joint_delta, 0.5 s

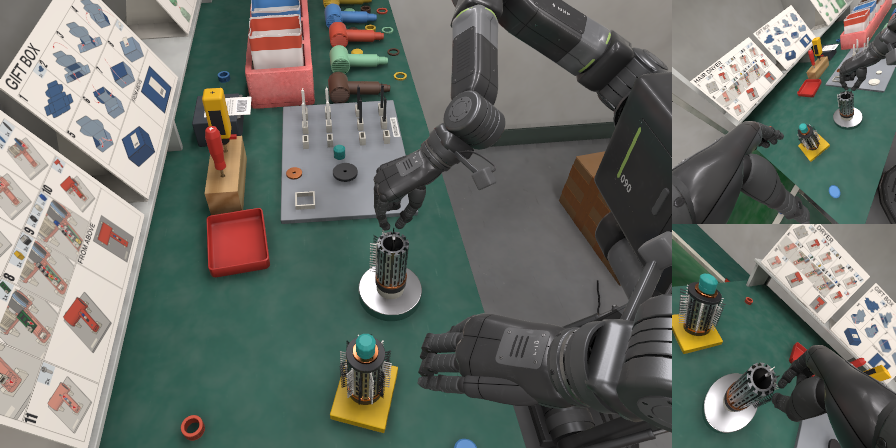R joints 121 22 -111 110 -111 65 -93, 484 -12 168, 10 1 -100, 98 15 10, 2, tips 16 35 124, 16 58 125, 7 45 64, -10 41 57, -22 41 51. L joints 94 64 -45 88 101 -100 4, 436 352 333, -9 -15 -98, -86 50 0, 96, tips 15 12 123, 21 -106 124, 4 -106 125, -13 -107 122, -28 -104 102. Torso joints 322. Base. Camera 594 593 840, -1 -67 -74, -100 6 -3

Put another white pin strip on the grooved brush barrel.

R514511510497523505478504t499497500i499504500m500498506r500499507l501497506 B500500500
